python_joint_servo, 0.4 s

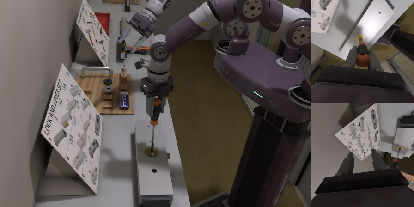R joints 47 19 11 126 94 42 166, 430 -371 339, 72 20 -66, -65 53 -55, 52. L joints -31 44 12 76 0 49 123, 475 -64 248, -2 1 -100, -100 -3 1, 33. Torso joints 878. Base. Camera 971 681 879, -46 -69 -56, -86 50 8
right.servo_j([0.825, 0.336, 0.190, 2.191, 1.638, 0.728, 2.892])
right.gripper.move(0.052)
left.servo_j([-0.545, 0.767, 0.209, 1.318, 0.000, 0.864, 2.150])
left.gripper.move(0.033)
torso.move(0.878)
base.move(0.000, 0.000, 0.000)

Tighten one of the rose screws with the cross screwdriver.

right.servo_j([0.824, 0.338, 0.190, 2.189, 1.638, 0.727, 2.893])
left.servo_j([-0.544, 0.777, 0.215, 1.315, 0.002, 0.848, 2.268])
left.gripper.move(0.023)
